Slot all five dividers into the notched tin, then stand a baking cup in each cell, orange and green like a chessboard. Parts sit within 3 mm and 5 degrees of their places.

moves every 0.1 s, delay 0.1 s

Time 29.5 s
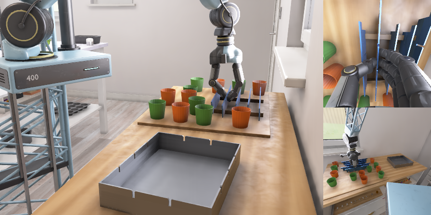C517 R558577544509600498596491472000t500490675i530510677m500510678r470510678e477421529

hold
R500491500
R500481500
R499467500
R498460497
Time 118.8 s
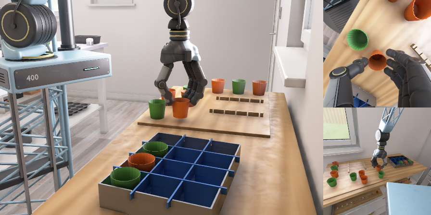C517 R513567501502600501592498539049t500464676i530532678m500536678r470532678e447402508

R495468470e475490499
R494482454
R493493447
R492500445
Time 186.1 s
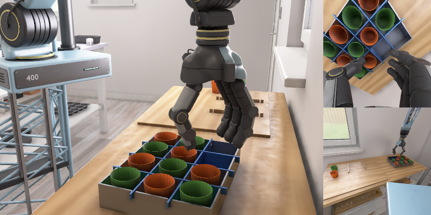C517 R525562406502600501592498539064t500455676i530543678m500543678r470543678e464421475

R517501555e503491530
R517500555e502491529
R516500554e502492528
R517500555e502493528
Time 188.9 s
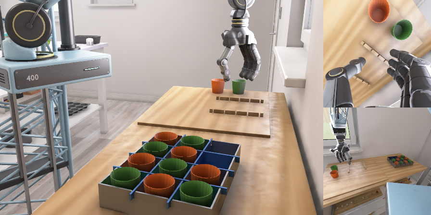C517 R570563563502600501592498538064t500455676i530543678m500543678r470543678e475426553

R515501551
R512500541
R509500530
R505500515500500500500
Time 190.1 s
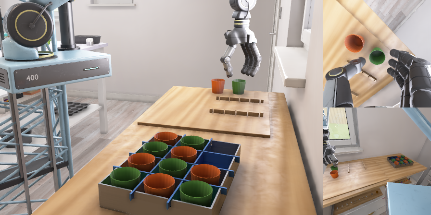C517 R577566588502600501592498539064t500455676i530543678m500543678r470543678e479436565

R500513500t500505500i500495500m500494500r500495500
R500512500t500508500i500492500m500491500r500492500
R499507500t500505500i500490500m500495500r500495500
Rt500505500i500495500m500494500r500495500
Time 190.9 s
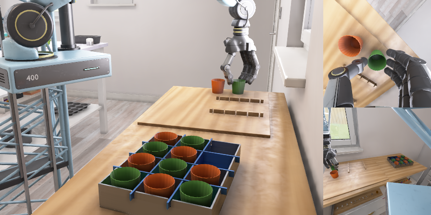C517 R577573588502600501592498539051t500461676i530533678m500536679r470533678e481439566

Rt500505500i500499500m500496500r500499500
R500494500t500504500
R500484500
R499470498i500498500m500494499r500499500
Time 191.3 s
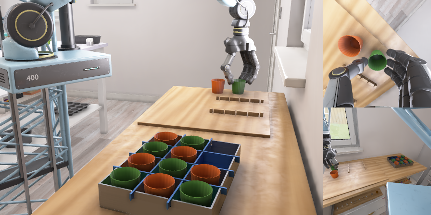C517 R577572588502600501592498539050t500463676i530533678m500536679r470534678e481438566

R498457495r500499500
R495456483e482476489
R490469465e483475483
R485485450e487477477
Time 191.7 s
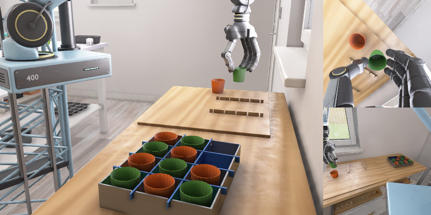C517 R576557585502600501592497539049t500463676i530532678m500536679r470533678e476431562

R484495444e490480474
R483500443e491483474
R483502444e492485475
R483502443e493486475
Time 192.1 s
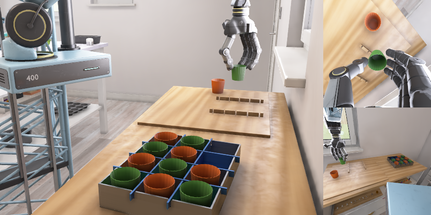C517 R570554564502600501592497539049t500463676i530532678m500536679r470533678e471422552

R483501443e493487475
R483501443e493488475
R483501444e494490476
R484501444e494491476
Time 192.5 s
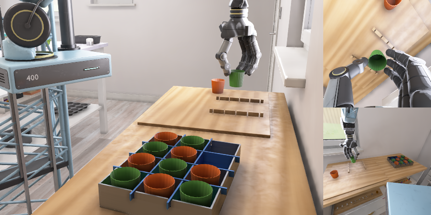C517 R564555541502600501592497539049t500463676i530532678m500536679r470533678e468417542

R484501444e495492476
R483502443e495493475
R483501443e495494475
R483502444e496495476
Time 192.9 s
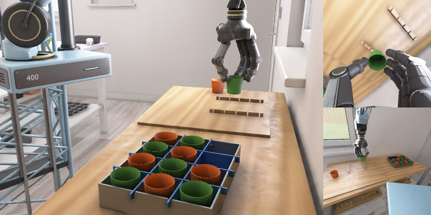C517 R557555518502600501592497539049t500463676i530532678m500536679r470533678e466413532

R483501444e497496476
R484501444e497497476
R483501443e497498476
R483502444e498499476
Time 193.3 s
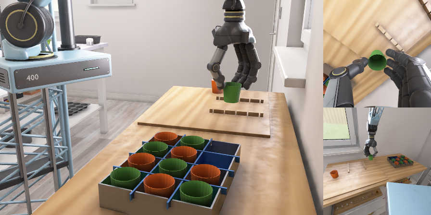C517 R551556495502600501592498539049t500463676i530532678m500536679r470533678e465412521

R483501444e499500475
R484501444e499501475
R483501443e499502475
R483502444e500503474
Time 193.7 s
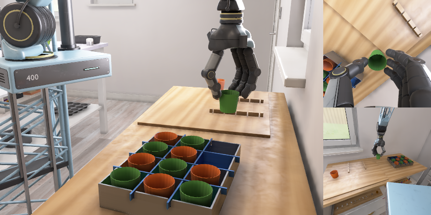C517 R545556472502600501592498539049t500463676i530532678m500536679r470533678e464412511

R483501444e500504474
R484501443e500505473
R483501443e500506473
R483502444e501507472
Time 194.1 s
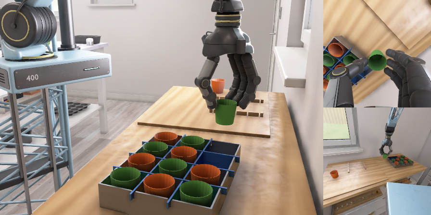C517 R538557449502600501592498539049t500463676i530532678m500536679r470533678e464413500

R483502444e501508472
R483501444e501509472
R483501444
R485501451
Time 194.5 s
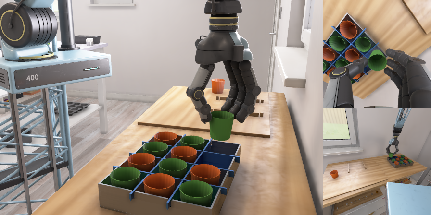C517 R532558426502600502592498539049t500463676i530532678m500536679r470533678e465416488

R489501462
R493501477
R497500490
hold
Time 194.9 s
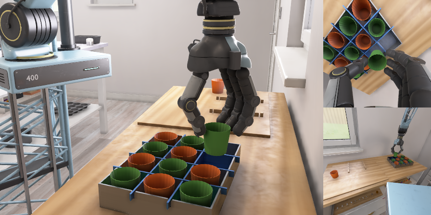C517 R527558410502600502592498539049t500463676i530532678m500536679r470533678e465420479

hold
hold
R500511500
R500521500
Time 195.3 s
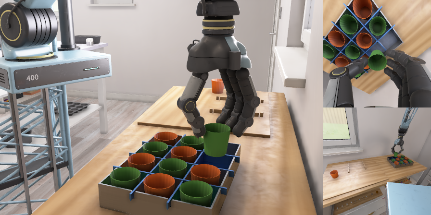C517 R527558410502600501592498539049t500463676i530532678m500536679r470533678e465420479

R501528499
R501525499
R500521500
R500516500m500496499e508508498
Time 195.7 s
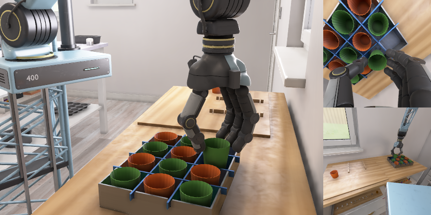C517 R527567409502600501592498539049t500463676i530532678m500536679r470533678e468424476

R500509500t500501500m500499500
Rt500499500m500501500
Ri500501500r500501500
R500500500t500499500i500502500m500501500r500502500
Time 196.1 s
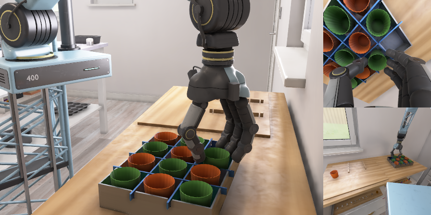C517 R527572409502600501592498539050t500463676i530532678m500537679r470533678e470426475

Rt500498500m500501500
Rt500496500i500504500m500503500r500504500
Rt500493500i500508500m500506500r500508500
Ri500509500r500508500
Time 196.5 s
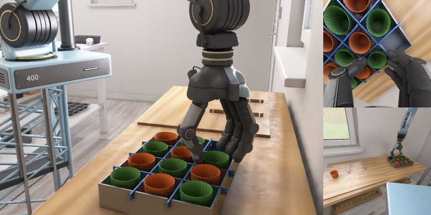C517 R528572409502600501592498539055t500460676i530535678m500539679r470536678e470426475

Rm500503499
hold
hold
Rr500501500
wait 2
R500488500
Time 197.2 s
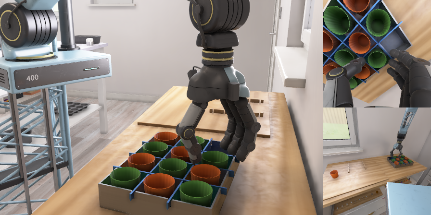C517 R528572409502600501592498539064t500455676i530542678m500543678r470543678e470426475

R501476504
R503471520
R506477539
R509488552500500500500
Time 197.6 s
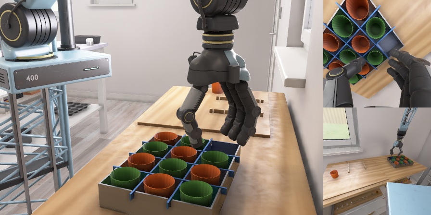C517 R528564414502600501592497539064t500455676i530542678m500543678r470543678e467422479

R510496557
R510501558e500489532
R511500558e500491532
R510500559e499492530
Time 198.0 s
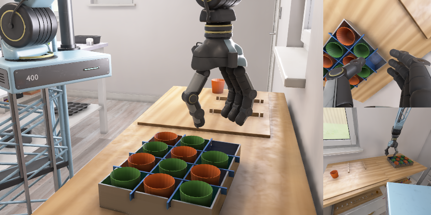C517 R532562437502600501592497539064t500455676i530542678m500543678r470543678e465415491

R510500558e498492529
R510500557e498493528
R510501558e498495527
R510501558e498496527
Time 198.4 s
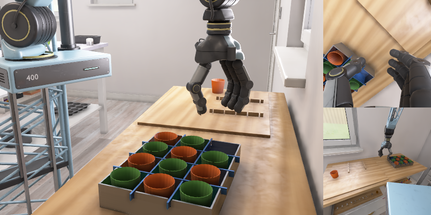C517 R536562461502600501592498539064t500455676i530542678m500543678r470543678e464412504

R510500557e498496527
R510500558
R510500558
R510500558
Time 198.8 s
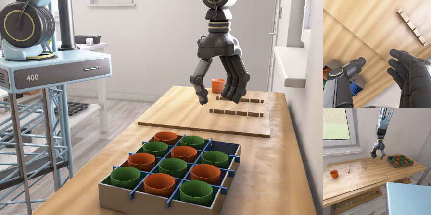C517 R539562482502600501592498539064t500455676i530542678m500543678r470543678e463410515

R510501557
R510501558
R510500558e500502528
R510500558e501503529
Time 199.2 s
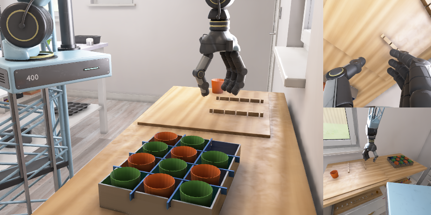C517 R543562508502600501592498539064t500455676i530542678m500543678r470543678e463410525

R510500558e501504527
R510500558e501505526
R510500557e501506526
R510500558e502506526
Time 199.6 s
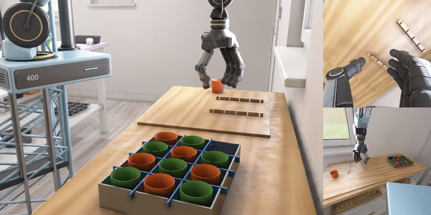C517 R547562532502600501592498539064t500455676i530542678m500543678r470543678e463412537

R510500558e502507526
R510501558e503508526
R510501558e503510526
R510500558e503510526
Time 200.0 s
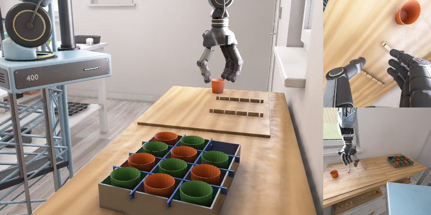C517 R551563555502600501592498539064t500455676i530542678m500543678r470543678e463415548

R509500557e503512527
R510500557e503512527
R509501554e503514525
R508500545e502511520
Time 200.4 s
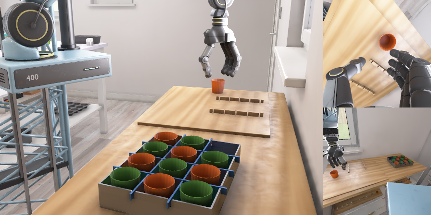C517 R554563579502600500592498539064t500455676i530542678m500543678r470543678e465420560

R505500532e502509515
R503499517
hold
hold
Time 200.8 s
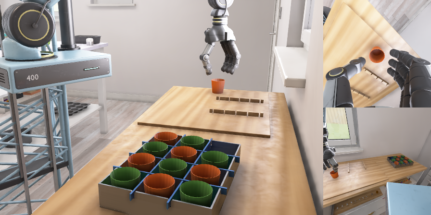C517 R556563591502600500592498539064t500455676i530542678m500543678r470543678e465423566

hold
hold
R500507500
R500514500
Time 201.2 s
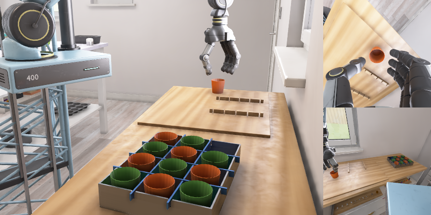C517 R556563590502600501592498539064t500455676i530542678m500543678r470543678e465423566

R500518500
R500516500t500502500i500499500m500498500r500498500
R499514500t500505500i500495500m500495500r500495500
R499512500t500509500i500492500m500492500r500492500
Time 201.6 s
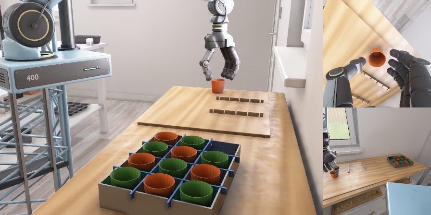C517 R556570590502600501592498539063t500456676i530542678m500542678r470542678e468426567

R500508500t500501500i500499500m500499500r500499500
Rt500504499i500499500m500498500r500498500
Rt500502500i500499500m500499500r500499500
Rt500505500i500495500m500495500r500495500
Rt500505500m500495500r500495500
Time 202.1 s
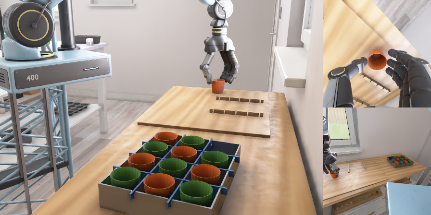C517 R556573590502600501592498539053t500461676i530538678m500538678r470538678e469428568

Rt500500499i500495500m500501500r500495500
Rt500502499i500501500m500499500r500501500
R499494500t500504499i500501500m500498499r500501500
R499485500
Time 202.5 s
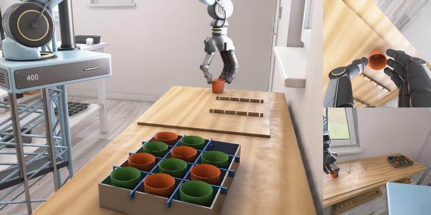C517 R556572590502600501592498539051t500463676i530533678m500537678r470533678e469428568

R499471499i500499500m500496500r500499500
R500459497m500496500
R498458486m500495500e482480488
R495468468m500495499e485480482
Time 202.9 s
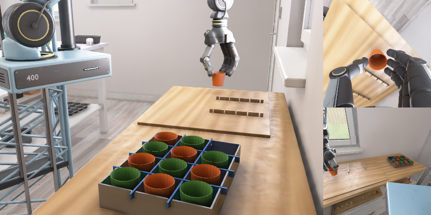C517 R556565590502600501592497539050t500464675i530534678m500537678r470534678e465423565

R492483452t500503500e490483476
R492494445e494486474
R491500443e497489475
R491501444e498490475
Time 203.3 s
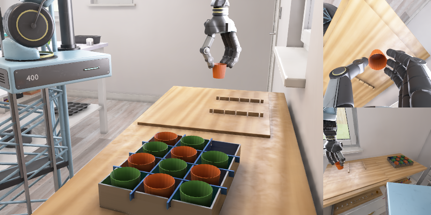C517 R554553574503600501592497539049t500464676i530533678m500537678r470533678e460415556

R491501443e498491475
R491502443e499493476
R491502443e499494477
R492502444e500495477
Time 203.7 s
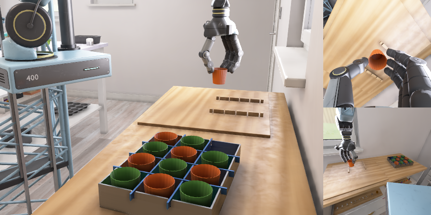C517 R551554551502600501592497539049t500464676i530533678m500537678r470533678e459411546

R491501443e500495477
R491501443e500496477
R491501444
R491502444
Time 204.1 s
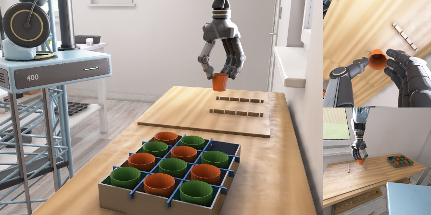C517 R548555528502600501592497539049t500464676i530533678m500537678r470533678e459409536

R491502444
R491502443
R491502444
R491501444
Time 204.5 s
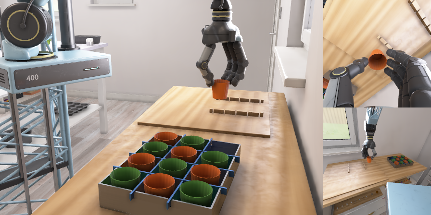C517 R544556505502600501592497539049t500464676i530533678m500537678r470533678e460408526

R491501444e505503479
R491501443
R492502444
R492502443
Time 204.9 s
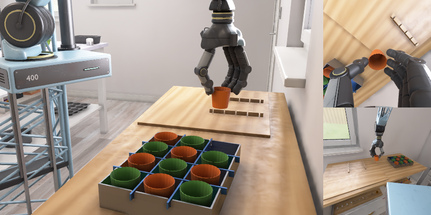C517 R541556482502600501592497539049t500464676i530533678m500537678r470533678e461409516

R491501443
R491501444
R491502444e507508476
R491502444
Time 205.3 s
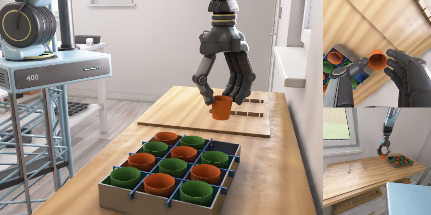C517 R538557459502600501592497539049t500464676i530533678m500537678r470533678e463411505

R492502445
R491501445
R492501451
R494501462
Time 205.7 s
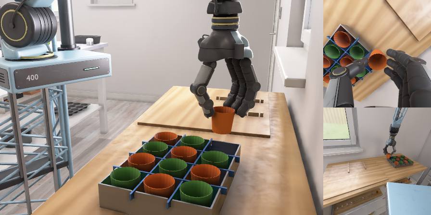C517 R535558436502600502592497539049t500464676i530533678m500537678r470533678e466415494

R496501477
R499500490
hold
hold
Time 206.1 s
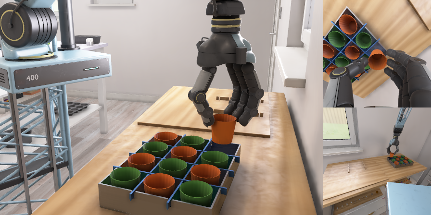C517 R533558425502600501592497539049t500464676i530533678m500537678r470533678e466417488

hold
hold
R499510500
R500521500
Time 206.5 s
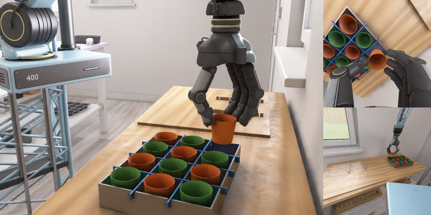C517 R534558425502600501592497539049t500464676i530533678m500537678r470533678e466417488

R500528500e513513495
R500526500
R499521501
R500516500i500499500r500499500
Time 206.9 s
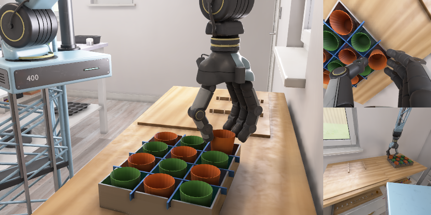C517 R533569425502600501592498539049t500464676i530533678m500537678r470533678e471422486

R500509500t500501500i500499500m500499500r500499500
Rt500499500i500501500m500501500r500501500
hold
Rt500499500i500502500m500501500r500502500
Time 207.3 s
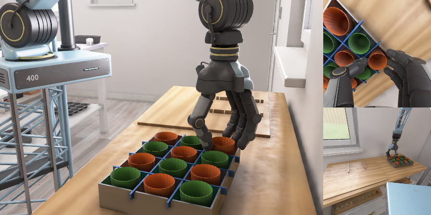C517 R533572426502600501592498539051t500464676i530533678m500538679r470533678e472424485

Rt500498500i500502500m500501500r500502500
Rt500496500i500504500m500503500r500504500
Rt500493500i500507500m500506500r500508500
Rt500493500i500508500r500508500
Rm500503500
